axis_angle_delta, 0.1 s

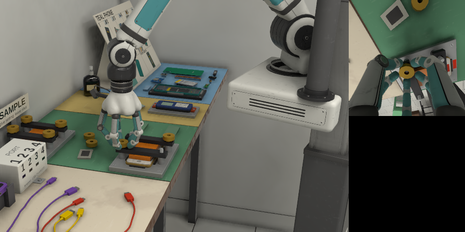R 414 337 67, 0 0 -100, -84 -54 0, 39, tips 0 -27 146, 26 -9 147, 16 22 146, -16 22 146, -26 -8 146. Base. Camera -336 1358 654, 46 -80 -37, -86 -51 3

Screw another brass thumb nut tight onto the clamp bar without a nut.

position: 0.0 0.0 0.0; rotation: -0.05 0.05 -1.00 1.3; gripper: 3.1; thumb: 0.0 0.5 0.0; index: -0.4 0.1 0.0; middle: -0.3 -0.4 0.0; ring: 0.3 -0.3 0.0; little: 0.4 0.1 0.0
base: 0.0 0.0 0.0
